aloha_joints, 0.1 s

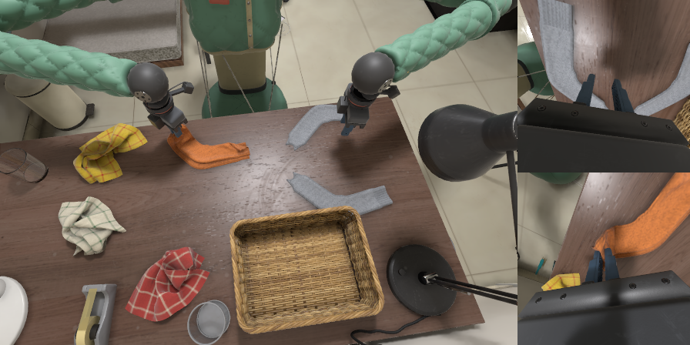R joints 104 57 -105 135 -87 82 -60, 546 -206 62, 0 0 -100, 69 73 0, 7. L joints 92 67 -88 129 92 -92 -37, 589 299 83, 0 0 -100, 99 -17 0, 32. Torso joints 448. Base. Camera 997 16 740, -40 2 -92, 9 100 -1
[1.597, 1.162, -1.539, 2.253, 1.607, -1.607, -0.652, 0.29, 1.820, 1.001, -1.836, 2.352, -1.520, 1.435, -1.055, 0.06, 0.448, 0.000, 0.000, 0.000]

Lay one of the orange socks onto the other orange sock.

[1.598, 1.163, -1.539, 2.253, 1.607, -1.607, -0.652, 0.29, 1.833, 0.965, -1.826, 2.321, -1.493, 1.439, -1.088, 0.07, 0.448, 0.000, 0.000, 0.000]
